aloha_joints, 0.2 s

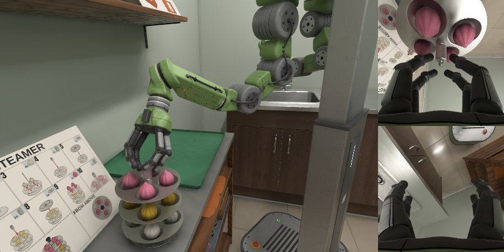R joints 24 -33 93 58 106 163 -8, 410 -342 212, 0 0 -100, 0 100 0, 126, tips 18 -74 147, 18 74 147, -18 74 147, -18 -74 147. L joints 77 -6 58 65 125 105 90, 117 747 208, -25 54 -80, -91 -41 0, 30, tips 18 23 147, 18 -22 147, -18 -15 144, -18 15 144. Torso joints 759. Base. Camera -342 1002 490, 70 -63 -33, -68 -73 -5
[1.339, -0.112, 1.018, 1.141, 2.190, 1.835, 1.566, 0.23, 0.018, 0.023, 0.147, 0.018, -0.022, 0.147, -0.018, -0.015, 0.144, -0.018, 0.015, 0.144, 0.416, -0.572, 1.625, 1.004, 1.854, 2.853, -0.133, 1.00, 0.018, -0.074, 0.147, 0.018, 0.074, 0.147, -0.018, 0.074, 0.147, -0.018, -0.074, 0.147, 0.759, 0.000, 0.000, 0.000]

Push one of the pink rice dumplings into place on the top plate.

[1.339, -0.112, 1.018, 1.140, 2.190, 1.835, 1.566, 0.32, 0.018, 0.029, 0.147, 0.018, -0.029, 0.146, -0.018, -0.027, 0.147, -0.018, 0.027, 0.146, 0.416, -0.572, 1.625, 1.005, 1.854, 2.853, -0.133, 1.00, 0.018, -0.074, 0.147, 0.018, 0.074, 0.147, -0.018, 0.074, 0.147, -0.018, -0.074, 0.147, 0.759, 0.000, 0.000, 0.000]
